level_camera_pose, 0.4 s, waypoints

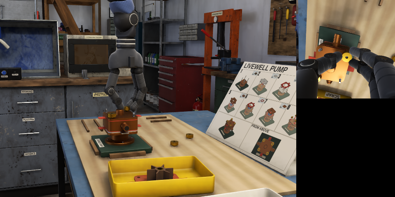R -69 196 1081, 0 100 0, 89 0 46, 15, tips 0 -19 177, 15 18 178, -15 18 179. Base. Camera 331, 0 16 99, 100 -1 0
R483549520500600500589500546015t500500500i500500500m500500500 B500500500

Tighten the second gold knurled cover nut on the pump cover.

R483549521501600500597499476000t500509497i500497498m500493497
